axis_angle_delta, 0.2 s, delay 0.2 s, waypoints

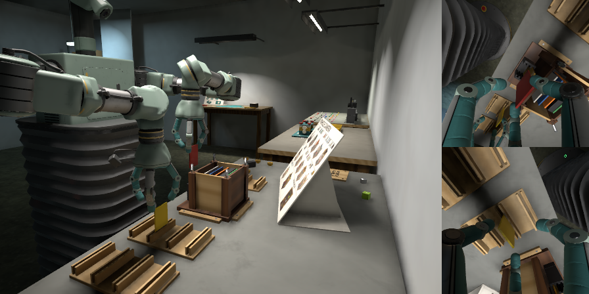R 410 -147 100, 0 0 -100, -50 87 0, 74, tips 0 -45 147, 39 23 147, -39 22 146. L 369 83 191, -4 -1 -100, 47 88 -3, 47, tips 0 34 146, 21 -12 144, -30 -19 147. Base. Camera 855 -673 387, -43 88 -22, 90 44 1

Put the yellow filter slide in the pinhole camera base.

right position: -0.1 0.0 -1.5; rotation: 0.06 0.75 0.65 0.6; gripper: 5.1; thumb: 0.0 1.1 0.0; index: -0.9 -0.5 0.0; middle: 0.8 -0.5 0.0
left position: -0.1 0.0 -4.7; rotation: -0.35 -0.32 -0.88 0.3; gripper: 3.2; thumb: 0.0 -0.7 -0.2; index: -0.1 0.1 0.0; middle: 0.7 1.0 -0.3
base: 0.0 0.0 0.0
